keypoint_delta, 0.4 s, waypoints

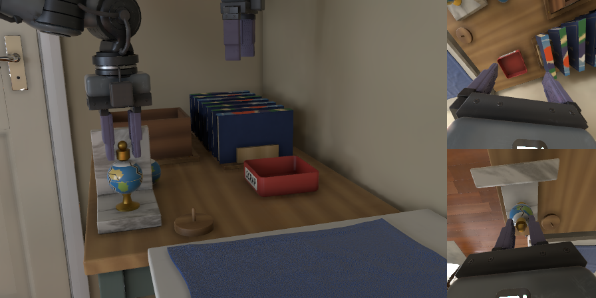R -167 191 702, -1 100 0, 94 0 35, 31. L 33 53 907, 0 100 0, 31 0 95, 94. Base. Camera 312, -1 27 96, 100 2 0

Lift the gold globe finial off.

R500499500504501544496501457 L500500500 B500500500
